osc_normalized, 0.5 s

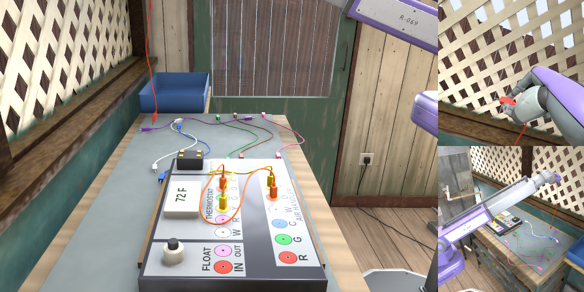R 912 -191 494, 46 36 -81, 89 -17 42, 0, tips 16 40 122, 16 62 122, 7 33 70, -8 29 65, -17 31 57. Base. Camera 738 908 467, -2 -92 -40, -100 2 0

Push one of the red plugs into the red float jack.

[0.150, 0.659, 0.000, -0.146, -0.019, 0.089, 1.00, -0.005, -0.043, 0.022, -0.006, 0.052, 0.018, 0.000, 0.001, 0.006, 0.000, 0.000, 0.000, -0.005, 0.000, -0.001, 0.000, 0.000, 0.000]
